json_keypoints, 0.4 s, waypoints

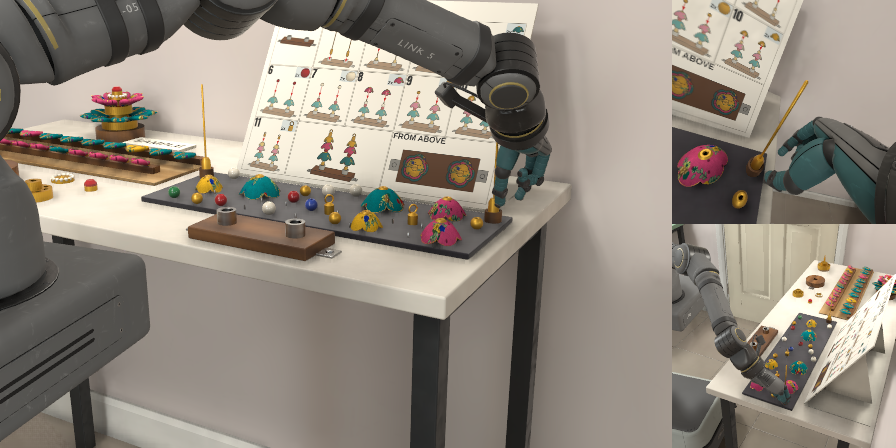R 608 -344 47, 18 26 -95, 88 -48 3, 15, tips 13 20 104, 13 58 106, 5 37 62. Camera -422 -512 344, 89 35 -31, 36 -93 0
{"arm": {"points": [586.5, -375.3, 160.5, 592.4, -335.8, 46.0, 622.9, -352.4, 47.1], "thumb": [12.7, 20.3, 104.3], "index": [12.9, 58.5, 105.7], "middle": [5.4, 36.8, 62.5]}}

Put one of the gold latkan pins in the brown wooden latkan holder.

{"arm": {"points": [594.4, -355.1, 149.0, 600.4, -315.6, 34.5, 630.8, -332.3, 35.6], "thumb": [12.8, 20.2, 104.3], "index": [12.8, 58.4, 105.7], "middle": [5.3, 36.8, 62.6]}}
